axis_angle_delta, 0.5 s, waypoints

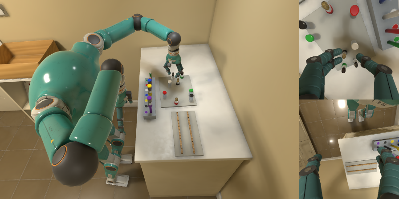R 278 -142 1079, 0 0 -100, 0 100 0, 126, tips 0 -75 146, 12 74 147, -12 74 147. L 475 290 933, 0 0 -100, -92 38 0, 32, tips 0 25 146, 12 -24 147, -12 -23 146. Base. Camera 468 -575 1670, -12 65 -75, 99 10 -7

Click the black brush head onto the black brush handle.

right position: 0.0 0.0 -0.1; rotation: -0.21 0.98 -0.05 0.2
left position: 3.2 3.5 -5.7; rotation: 0.01 -0.05 1.00 5.1; gripper: 3.2; thumb: 0.0 0.0 0.0; index: 0.0 0.0 0.0; middle: 0.0 0.0 0.0
base: 0.0 0.0 0.0
